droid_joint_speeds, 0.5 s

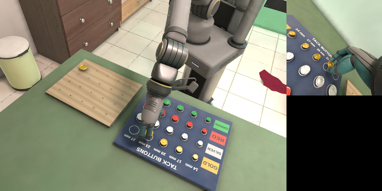R joints -6 47 33 69 -43 35 29, 614 271 43, 3 1 -100, 93 36 3, 18, tips 12 24 105, 20 55 106, 6 54 105. Torso joints 450. Base. Camera 863 470 553, -48 -45 -75, -74 66 7

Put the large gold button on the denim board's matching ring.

[-0.01, 0.01, -0.03, 0.04, -0.01, -0.05, 0.03, 0.96, 0.000, 0.000, 0.000, 0.000, 0.000, 0.000, 0.000, 0.000, 0.000, 0.000, 0.000, 0.000, 0.000]
